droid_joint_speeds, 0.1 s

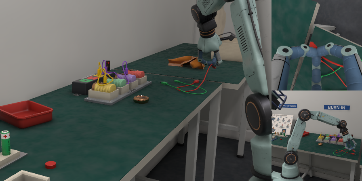R joints 56 8 97 -13 48 -125, 270 -479 87, -10 -47 -88, 16 86 -48, 0, tips 0 -5 132, 7 3 133, -7 3 132. Torso joints 27. Base. Camera -85 1070 381, 40 -88 -26, -91 -42 3

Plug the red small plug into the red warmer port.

[0.28, 0.65, -1.01, 0.40, 0.73, -0.12, 0.88, 0.000, -0.015, 0.024, 0.020, 0.010, 0.039, -0.010, 0.010, 0.040, 0.000, 0.000, 0.000, 0.00]
